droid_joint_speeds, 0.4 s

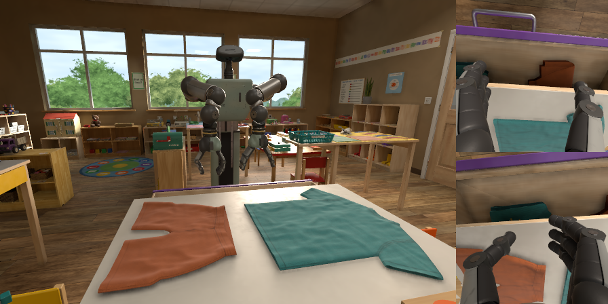R joints 96 8 -121 39 -75 27 32, 700 -190 876, 0 -1 -100, -1 100 -1, 50, tips 0 -34 145, 23 33 147, 0 34 147, -23 33 147. L joints 100 -1 -120 55 -70 25 59, 642 34 871, -1 0 -100, -1 100 0, 126, tips 0 76 145, 23 -74 147, 0 -74 147, -23 -74 147. Torso joints 694. Base. Camera 1594 -269 1167, -96 17 -23, 17 99 0

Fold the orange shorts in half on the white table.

[0.00, 0.00, 0.00, 0.00, 0.00, 0.00, 0.00, 0.60, 0.000, 0.000, 0.000, 0.000, 0.000, 0.000, 0.000, 0.000, 0.000, 0.000, 0.000, 0.000, 0.00, 0.00, 0.00, 0.01, 0.00, 0.00, 0.00, 0.00, 0.000, 0.000, 0.000, 0.000, 0.000, 0.000, 0.000, 0.000, 0.000, 0.000, 0.000, 0.000, 0.000, 0.140, -0.073, 0.004]
